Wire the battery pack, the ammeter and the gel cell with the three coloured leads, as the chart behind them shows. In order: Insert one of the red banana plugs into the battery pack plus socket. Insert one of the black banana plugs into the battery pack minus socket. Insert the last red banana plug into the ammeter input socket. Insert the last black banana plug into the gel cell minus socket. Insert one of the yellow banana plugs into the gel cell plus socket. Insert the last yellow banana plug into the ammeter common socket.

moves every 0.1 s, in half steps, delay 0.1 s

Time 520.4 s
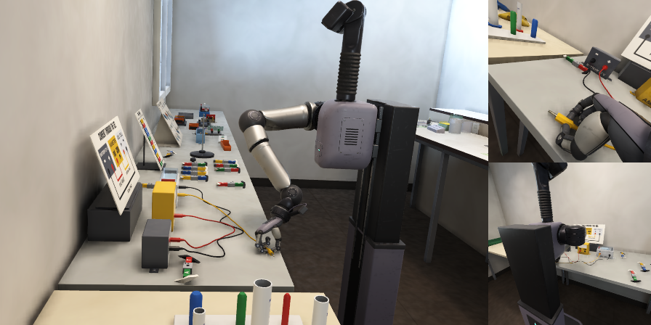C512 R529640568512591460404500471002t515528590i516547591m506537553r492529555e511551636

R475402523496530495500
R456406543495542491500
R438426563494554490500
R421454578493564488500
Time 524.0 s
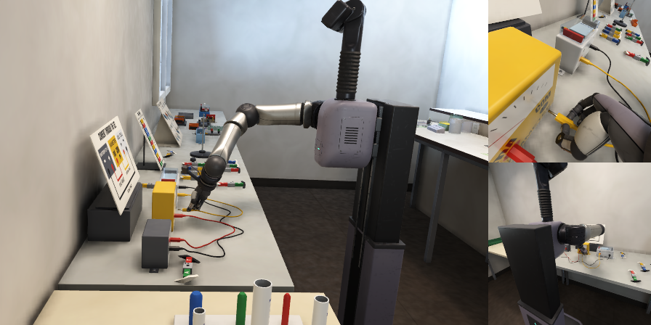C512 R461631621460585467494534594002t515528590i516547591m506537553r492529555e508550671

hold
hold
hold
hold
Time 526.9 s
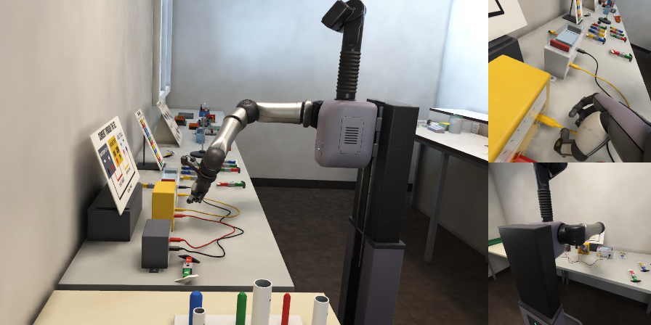C512 R462623622456585472507534594012t513522590i514557591m506536559r492533553e507546671

R504496499m500500502r500501502
hold
Rm500500501
R506496498502498499500t499496500i499504500
R522480500504492500500t498488500i498513500
R539460502506482500500t499484506i499517506
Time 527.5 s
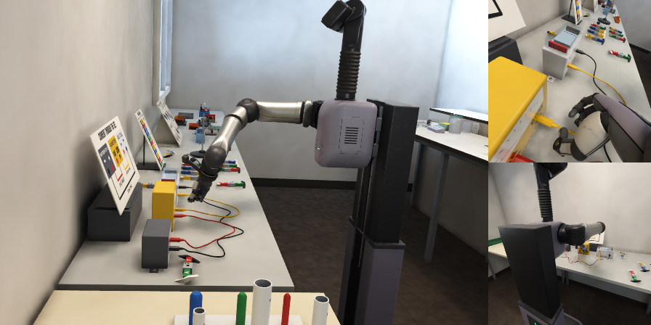C512 R462622623456586473507534594013t514521591i514558591m506536562r492534555e508545672

R560436505508474499500t499485507i499514507
R573422506512468498500
R580414507514464499500e516442541
R582414507514464499500e518446540
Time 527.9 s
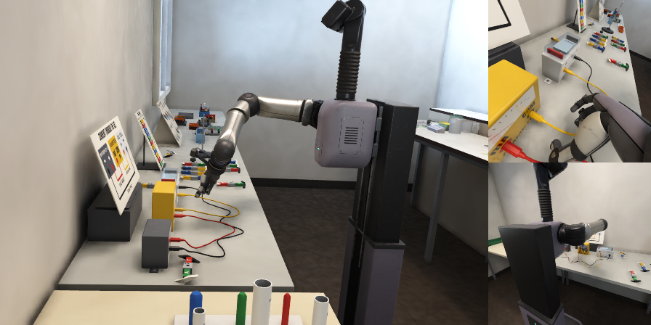C512 R470614623460587471496530595038t513505597i513575598m506536562r492534555e509539677

R573422506513466499500
R562434504510472498500
R542456503506480498500
R523476499504490499500
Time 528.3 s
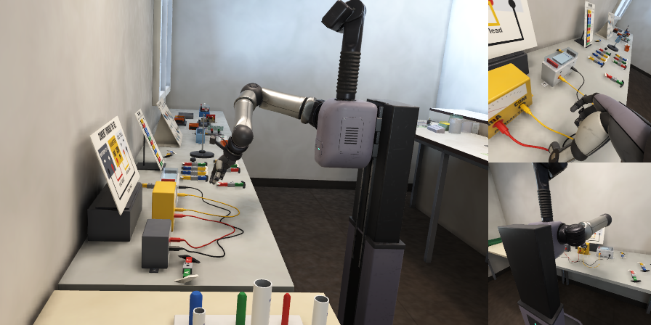C512 R482602624465589470478523595040t513503598i513575598m506536562r492534555e511531683

hold
hold
hold
hold
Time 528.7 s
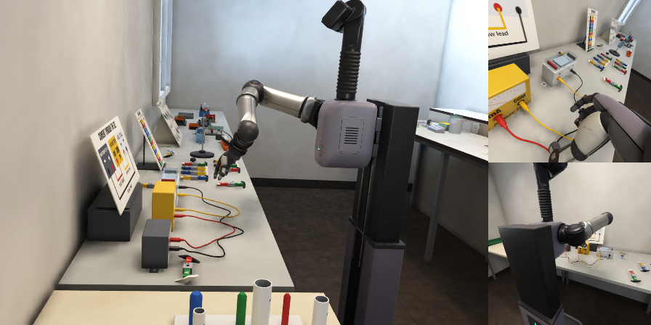C512 R485599625467590470474522594040t513503598i513575598m506536562r492534555e512529684

hold
hold
hold
hold
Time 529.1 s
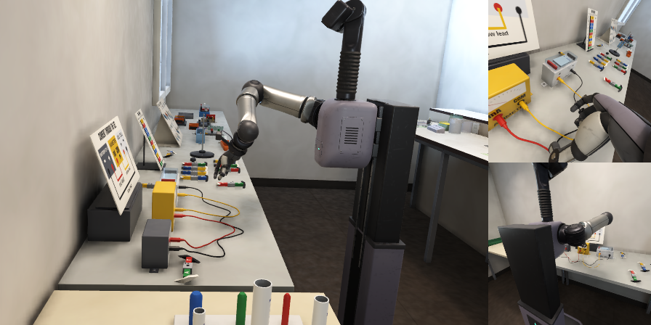C512 R485599625467590470474522594040t513503598i513575598m506536562r492534555e512529684

hold
hold
hold
hold
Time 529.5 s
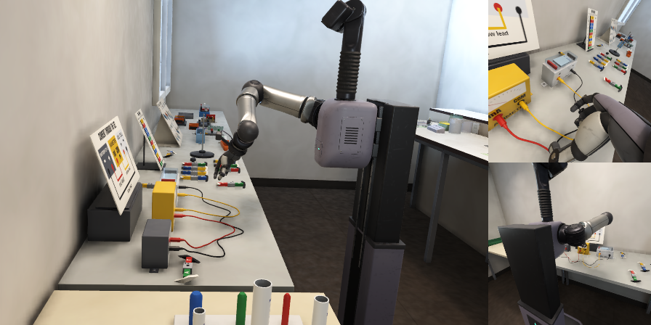C512 R485599625467590470474522594040t513503598i513575598m506536562r492534555e512529684

done
